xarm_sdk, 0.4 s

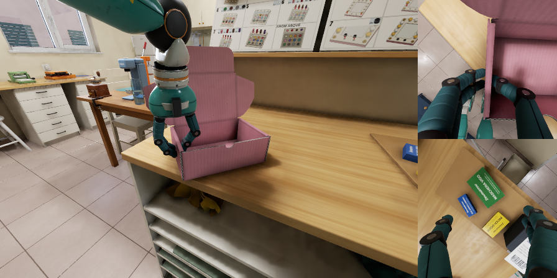R 329 -631 974, 11 -20 -97, -99 -4 -10, 126, tips 0 -72 146, 12 71 147, -12 71 147. L 520 -20 878, 13 2 -99, 12 -99 0, 4, tips 0 12 145, 12 -9 146, -12 -9 146. Base. Head -13 28. Camera 197 -21 1068, 86 -20 -47, -23 -97 0
right.set_servo_cartesian([328.8, -631.4, 974.0, -174.2, -11.9, -88.9])
right.set_gripper_position(850)
right.move_thumb(0.0, -72.0, 146.5)
right.move_index(11.5, 71.3, 147.1)
right.move_middle(-11.5, 71.4, 147.2)
left.set_servo_cartesian([520.4, -20.2, 877.5, -179.8, -7.7, 6.9])
left.set_gripper_position(26)
left.move_thumb(0.0, 11.6, 144.9)
left.move_index(11.5, -9.4, 146.3)
left.move_middle(-11.5, -9.3, 146.5)
base.move(0.0, 0.0, 0.0)
head.move(-13.1, 27.9)

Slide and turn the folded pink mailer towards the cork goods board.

right.set_servo_cartesian([345.2, -686.1, 944.8, -178.8, -9.2, -129.5])
right.move_thumb(0.0, -75.5, 145.4)
right.move_index(11.5, 74.1, 146.2)
right.move_middle(-11.5, 74.2, 146.2)
left.set_servo_cartesian([522.2, -25.8, 877.5, -179.9, -7.8, 6.9])
left.set_gripper_position(0)
left.move_thumb(0.0, 12.6, 145.0)
left.move_index(11.5, -10.5, 146.3)
left.move_middle(-11.5, -10.4, 146.5)
base.move(0.0, 0.2, 0.0)
head.move(-13.0, 28.0)
